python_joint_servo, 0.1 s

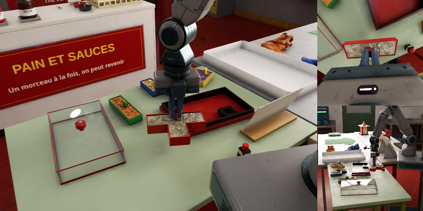R joints -24 28 15 125 -13 28 54, 381 239 139, -1 1 -100, -10 -100 -1, 8. Torso joints 583. Base. Camera -152 379 536, 82 -14 -56, -19 -98 -2
arm.servo_j([-0.411, 0.485, 0.261, 2.190, -0.234, 0.495, 0.945])
arm.gripper.move(0.008)
torso.move(0.583)
base.move(0.000, 0.000, 0.000)

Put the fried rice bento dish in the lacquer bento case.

arm.servo_j([-0.320, 0.481, 0.214, 2.184, -0.187, 0.496, 0.980])
arm.gripper.move(0.000)
